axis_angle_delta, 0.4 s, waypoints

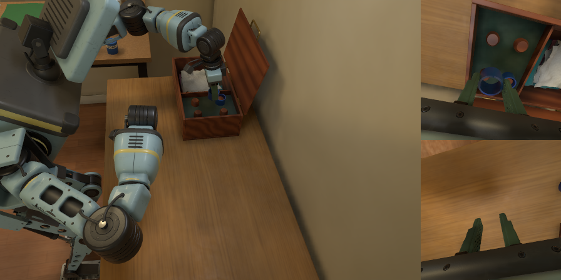R 391 -187 140, 0 0 -100, 1 100 0, 32. L 645 87 185, 12 0 -99, 2 100 0, 40. Base. Camera 407 -810 959, 18 64 -74, 98 -19 7

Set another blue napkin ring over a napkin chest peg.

right position: 0.0 0.0 0.0; rotation: 0.61 0.76 0.21 0.1
left position: 4.5 -1.0 -0.6; rotation: 0.21 -0.98 0.00 0.4; gripper: 3.7
base: 0.0 0.0 0.0
